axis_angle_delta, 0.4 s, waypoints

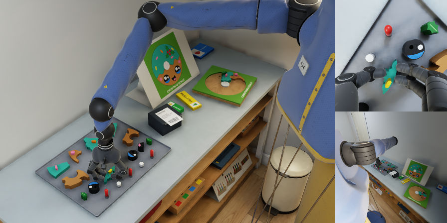R 829 -201 19, 3 -1 -100, 96 -29 3, 20, tips 0 -23 158, 15 20 160, -15 19 160. Camera 851 949 1276, -18 -76 -63, -98 22 1

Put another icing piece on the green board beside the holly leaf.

position: 0.0 0.0 1.8; gripper: 0.5; thumb: 0.0 1.0 -0.5; index: 0.0 -0.7 -0.3; middle: 0.0 -0.7 -0.3
